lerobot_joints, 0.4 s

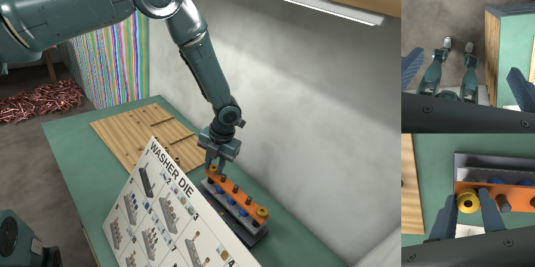R joints 5 114 -99 83 6 31 132, 13 -694 116, 0 -1 -100, -77 -64 0, 29. L joints 116 8 -92 75 114 -98 68, 457 -15 438, 0 0 -100, 0 -100 0, 110. Torso joints 486. Base. Camera -429 -430 637, 72 -33 -62, -33 -94 12
{"right_j1.pos": 5.5, "right_j2.pos": 114.1, "right_j3.pos": -99.2, "right_j4.pos": 82.5, "right_j5.pos": 5.9, "right_j6.pos": 31.2, "right_j7.pos": 131.6, "right_grip.pos": 26, "left_j1.pos": 115.9, "left_j2.pos": 8.0, "left_j3.pos": -92.1, "left_j4.pos": 74.7, "left_j5.pos": 114.4, "left_j6.pos": -98.1, "left_j7.pos": 68.0, "left_grip.pos": 100, "t1.pos": 486.1, "forward.pos": 0.0, "left.pos": 0.0, "turn_left.pos": 0.0}

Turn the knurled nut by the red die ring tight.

{"right_j1.pos": -5.7, "right_j2.pos": 113.6, "right_j3.pos": -94.3, "right_j4.pos": 82.4, "right_j5.pos": 18.6, "right_j6.pos": 32.6, "right_j7.pos": 162.5, "right_grip.pos": 18, "left_j1.pos": 115.9, "left_j2.pos": 8.1, "left_j3.pos": -92.0, "left_j4.pos": 74.8, "left_j5.pos": 114.4, "left_j6.pos": -98.1, "left_j7.pos": 68.1, "left_grip.pos": 100, "t1.pos": 486.1, "forward.pos": -0.2, "left.pos": -0.1, "turn_left.pos": 0.0}
